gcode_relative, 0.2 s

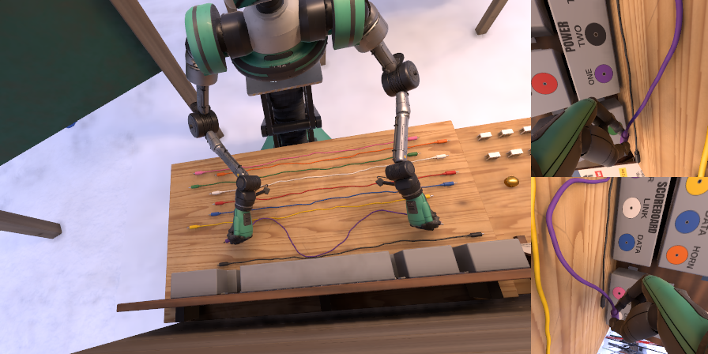R 581 -254 72, 27 -76 -59, 93 37 -4, 3, tips 15 34 124, 16 57 126, 6 45 64, -10 43 56, -22 41 52. L 601 413 52, 27 78 -57, -92 38 9, 3, tips 15 -32 125, 17 -55 127, 6 -44 64, -10 -42 56, -22 -41 51. Base. Camera 750 26 1021, -37 -14 -92, 8 98 -18

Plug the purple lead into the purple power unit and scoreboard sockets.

T1 G91 G1 X-0.9 Y33.4 Z0.7 A-0.4 B0.8 C8.3 S0.0
T1 M100 (index) -1.0 1.0 0.1
T2 G91 G1 X-0.1 Y-12.1 Z-1.1 A1.2 B1.6 C-7.6 S0.0
